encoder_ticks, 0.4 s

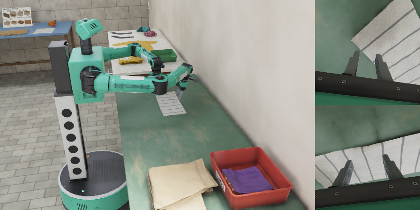R joints 85 10 -89 64 -83 97 57, 652 -13 55, -26 0 -97, -5 -100 1, 64. L joints 84 38 -88 113 82 -91 113, 524 139 64, 3 3 -100, 63 -78 0, 34. Torso joints 551. Base. Camera 222 -1931 968, 13 89 -45, 99 -16 -3
3010,2163,1041,2773,1103,3148,2697,64,2999,2486,1048,3332,2985,1010,3338,34,551,0,0,2048

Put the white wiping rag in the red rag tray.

3006,2157,1037,2769,1100,3145,2685,64,3019,2407,1034,3311,2971,1008,3234,51,551,0,0,2048
